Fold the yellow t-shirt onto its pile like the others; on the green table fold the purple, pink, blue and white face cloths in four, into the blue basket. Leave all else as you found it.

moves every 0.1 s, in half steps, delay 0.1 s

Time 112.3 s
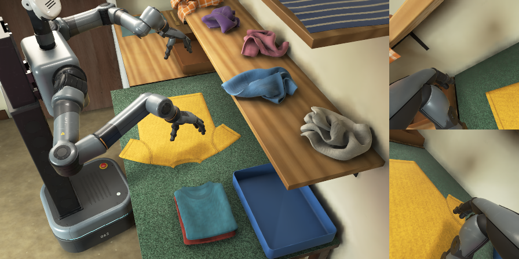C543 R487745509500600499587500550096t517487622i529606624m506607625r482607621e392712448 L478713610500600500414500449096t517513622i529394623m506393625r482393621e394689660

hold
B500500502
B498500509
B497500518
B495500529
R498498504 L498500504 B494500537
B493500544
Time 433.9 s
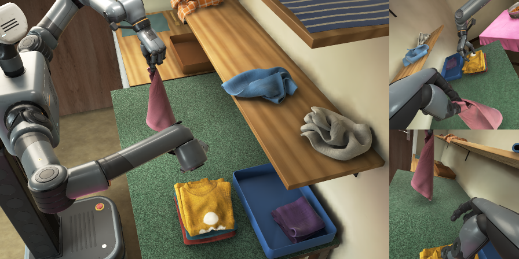C543 R491721450480596518541491591037t517510624i527582625m506543575r487540566e413667383 L460679529500600500428500569000t515463624i524449625m506455564r486457556e379643608

hold
hold
hold
L500500500497500501500
L500500500497498501500
L501500503495498502500
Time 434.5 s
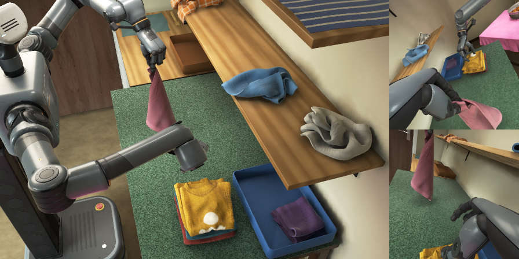C543 R491721450480596518541491591037t517510624i527582625m506543575r487540566e413667383 L460679529500600500428500569000t515463624i524449625m506455564r486457556e379643608

L501500503495498502500
L502500501494496504500
L502500501492496503500
L502502501490496504500
L501502503490494504500
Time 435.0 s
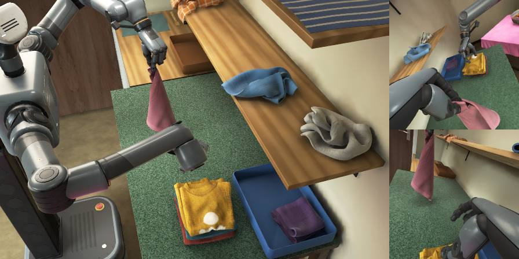C543 R491721450480596518541491591037t517510624i527582625m506543575r487540566e413667383 L460679529497600494426502567000t515463624i524449625m506455564r486457556e379644609

L502502501489494506500
L502502501489494506500
L504502502489492506500
L504502502486492507500
L504502502486494507500
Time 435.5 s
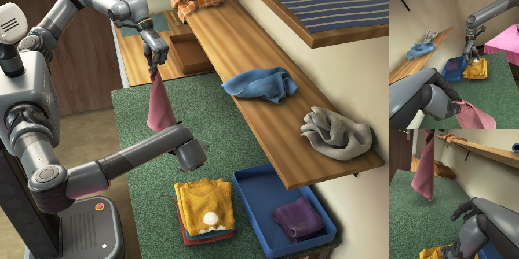C543 R491721450480596518541491591037t517510624i527582625m506543575r487540566e413667383 L461680529493598483422505562000t515463624i524449625m506455564r486457556e378646610

L503502503487494505500e492500503
L501502503487492505500
L502502501486492507500
L502504501486494507500
L504502502486494507500
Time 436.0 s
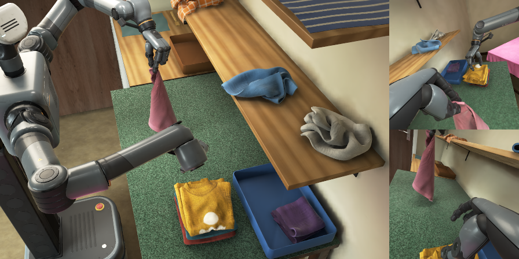C543 R491721450480596518541491591037t517510624i527582625m506543575r487540566e413668383 L461680529488595470417507556000t514463624i524449625m506455564r486457556e376647611

L504502502486492507500
L503504503486492507500
L501502503487494505500
L502502501487492505500
L502504501487492505500
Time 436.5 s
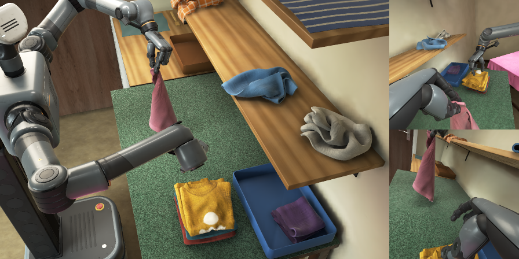C543 R491721450480596518541491591037t517510624i527582625m506543575r487540566e413668383 L462681529484589457413509549000t514463624i524449625m506455564r486457556e375650613

L502504501486494507500
L502502501486494507500
L504502502487492505500
L502502501487492505500
L501504503486494507500
